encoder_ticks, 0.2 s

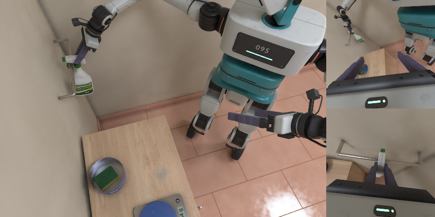R joints 83 105 -81 95 -112 61 41, 392 -732 295, 43 -44 -79, -71 -71 1, 24. L joints 71 36 -42 101 116 -92 109, 396 38 424, -22 -73 -65, -70 58 -42, 128. Torso joints 384. Camera 865 -33 1089, -46 -24 -86, -47 88 1
2991,3247,1124,3132,771,2747,2514,24,2857,2454,1573,3199,3368,1004,3284,128,384

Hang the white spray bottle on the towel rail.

2982,3252,1110,3141,754,2720,2534,0,2856,2456,1575,3201,3369,1005,3284,128,384
